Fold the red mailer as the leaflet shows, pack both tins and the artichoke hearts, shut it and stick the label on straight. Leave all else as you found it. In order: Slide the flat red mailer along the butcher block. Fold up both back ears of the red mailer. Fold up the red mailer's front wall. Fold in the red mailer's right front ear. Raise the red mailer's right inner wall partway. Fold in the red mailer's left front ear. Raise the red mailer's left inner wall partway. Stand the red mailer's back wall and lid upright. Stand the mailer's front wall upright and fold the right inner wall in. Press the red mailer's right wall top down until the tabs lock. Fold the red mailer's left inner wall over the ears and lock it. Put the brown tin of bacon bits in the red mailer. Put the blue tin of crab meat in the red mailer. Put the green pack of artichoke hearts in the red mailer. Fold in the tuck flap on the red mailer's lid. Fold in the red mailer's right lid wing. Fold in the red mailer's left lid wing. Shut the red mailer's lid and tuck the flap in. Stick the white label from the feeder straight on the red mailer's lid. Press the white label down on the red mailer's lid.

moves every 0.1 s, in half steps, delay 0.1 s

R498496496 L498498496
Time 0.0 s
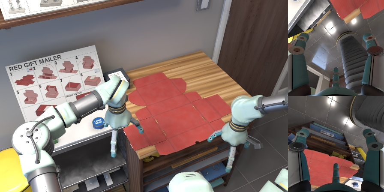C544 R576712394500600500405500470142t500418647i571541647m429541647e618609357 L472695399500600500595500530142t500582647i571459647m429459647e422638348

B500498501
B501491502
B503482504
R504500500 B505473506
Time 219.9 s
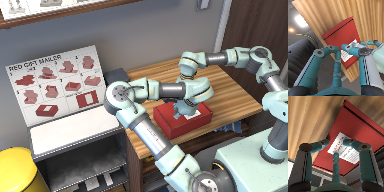C544 R539719470497600506546506411042t500471647i525515646m475515646e611657466 L529701433482592536458460581009t500525647i506504644m496504642e476640392

Rm500500501 L416454477483500492500
Ri500501501 L440468486487500495500
hold
Ri499501502
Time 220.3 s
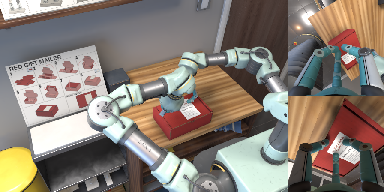C544 R539719470497600506546506411042t500471647i526514645m476514645e611658466 L516694429486595528456469584009t500525647i506504644m496504642e465640377

Rm499501502 L503500501
Ri498501502
Ri499502502m499501502
Ri499502502
Rm499502502
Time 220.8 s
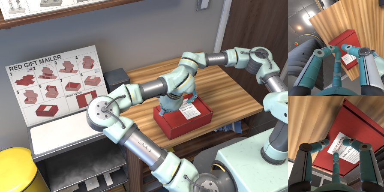C544 R539719470497600505546506411042t500471647i526514646m475514646e611658466 L515694429486595527456469584009t500525647i506504644m496504642e464640376

L503498501
hold
Rm498502502
Ri498502502
Rm498502503
hold
R502510499500500500500i499502502
R502492499497500499500
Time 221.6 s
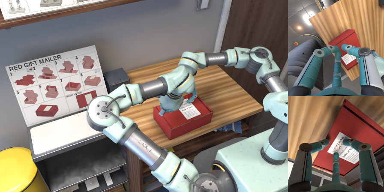C544 R539719470497600505546506411042t500471647i525514647m475514647e611657466 L516694429486595527456469584009t500525647i506504644m496504642e464640377

R507480491497500497500
R516474471i499502501m497502501
R527474447i500499499m500500499 L503496497
R539484427m501499498
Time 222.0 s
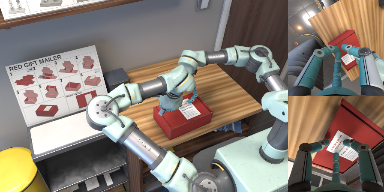C544 R540716468499600503546503411044t500471647i524516648m473516649e611656466 L515694430486595527456469585009t500525647i506504644m496504642e464640376

R540496426
R536506437498500501500i501499499
R525514457
R513524475
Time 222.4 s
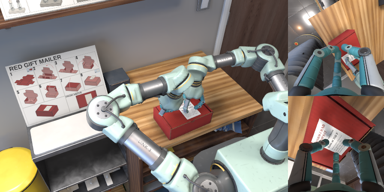C544 R547716456498600504546504411042t500471647i525514647m475515647e616654467 L516694429486595527456469584009t500525647i506504644m496504642e464640376

R504528490497500499500
R503530497
R502522499
Rm500499500
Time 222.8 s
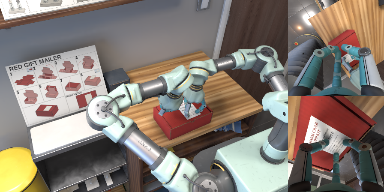C544 R548719454498600503546503411042t500471647i525514646m475515647e617657468 L515694429486595527456469584009t500525647i506504644m496504642e464640376

hold
Ri500501501
hold
hold
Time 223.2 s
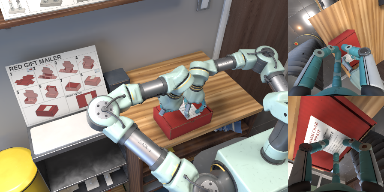C544 R548719454498600503546504411042t500471647i525514646m475515646e617657468 L516694429486595527456469584009t500525647i506504644m496504642e464640376

R502498499t500500499
R503482497500500500500
R506472489m500499501
R514470477500500500500t500500501
R523482458491500495500t500500501
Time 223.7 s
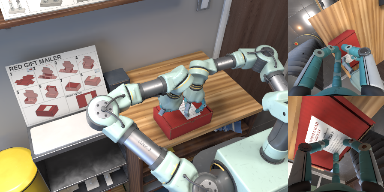C544 R548718454498600503546503411042t500471646i525515647m475514647e617656467 L515694430486595527456469585009t500525647i506504644m496504642e464640376

R528496449483500492500
R522510460477500488500
R512520482476500489500
R503524497483500490500
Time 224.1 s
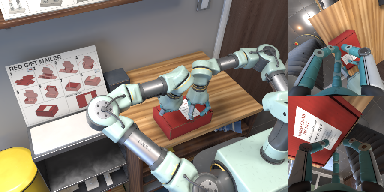C544 R552716446502600496546495411042t500471647i525515647m475514647e618656467 L516694429486595527456469584009t500525647i506504644m496504642e465640376

R500522500
R501514497m500500499
hold
hold
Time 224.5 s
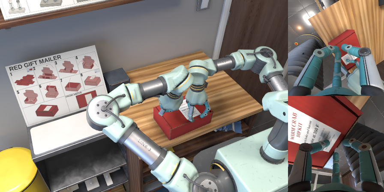C544 R552719447506599489545487412041t500473646i525515647m475514647e617658468 L515694429486595527456469585009t500525647i506504644m496504642e464640376

Rt500497502
hold
R505506496t500491502i504502500m496503500 L499498498t500496500i499495498m499495500
R505482496t500480502i511506500m489507501 L485490495t500504500i520481503m477484504
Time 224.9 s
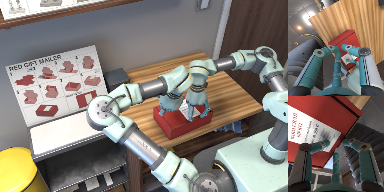C544 R552719447505599489545488412041t500473645i525515647m475514646e617658468 L516694429486595527456469585009t500525647i506504644m496504642e464640376

R507456497t500476501i511506499m489507500 L468484492t500514500i527478503m471480504
R519430509t500478501 L454478489t500519500i529480503m470479503
R539418520t500497500i504502500m496502500 L451476486t500514500
R569424536t500505500m498501500 L451474486
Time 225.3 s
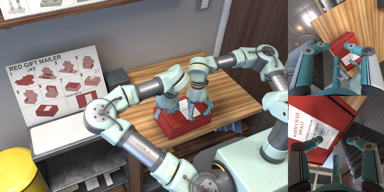C544 R553713447506599488545487412071t500451647i535520646m465521647e618655467 L511692428486595527456469585051t500536647i529485647m471486647e462640372

R590438549t500507499 L451474488
R605450558 L452474490i501499500m500499500
R608454561t500502500 L455478491i500499500
R607454559 L469484494m501500500
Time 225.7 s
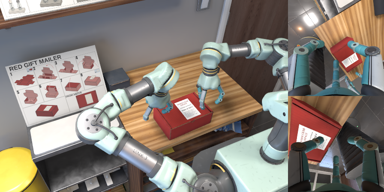C544 R566702454506599488545487412071t500456646i537521647m463521647e632647466 L502688426486595527456469585070t500543647i538479647m462478647e459640364

R607454557
R605454558 L498496496
R600456555
R571468539
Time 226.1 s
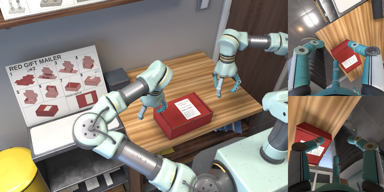C544 R584694465506599488545487412070t500457647i537521647m463522647e650643463 L498686426486595527456469585070t500543647i537478647m463478647e457641360

hold
hold
hold
hold
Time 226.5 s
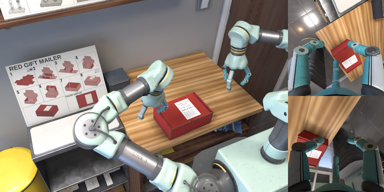C544 R593691470506599488545486412070t500457647i537521647m463522647e658641461 L498686426486595527456469585070t500543647i537478647m463478647e457641360

R501498497500500500500
hold
L503496497
L505496496
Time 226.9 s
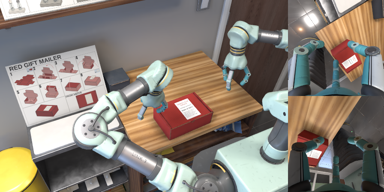C544 R593691470506599488545486412070t500457647i537521647m463522647e657641461 L498686426486595527456469585070t500543647i537478647m463478647e457641360

hold
hold
hold
hold
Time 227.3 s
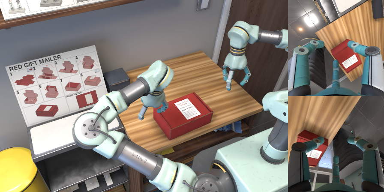C544 R593691470506599488545486412070t500457647i537521647m463522647e657641461 L498686425486595527456469585070t500543647i537478647m463478647e457640360

hold
hold
hold
hold
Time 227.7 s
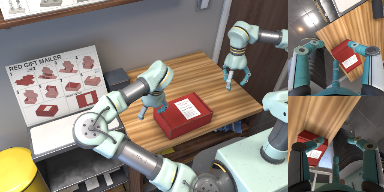C544 R593691470506599488545486412070t500457647i537521647m463522647e657641461 L498686425486595527456469585070t500543647i537478647m463478647e457640360

hold
hold
hold
hold
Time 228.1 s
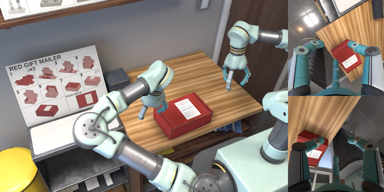C544 R593691470506599488545486412070t500457647i537521647m463522647e657641461 L498686425486595527456469585070t500543647i537478647m463478647e457640360

done
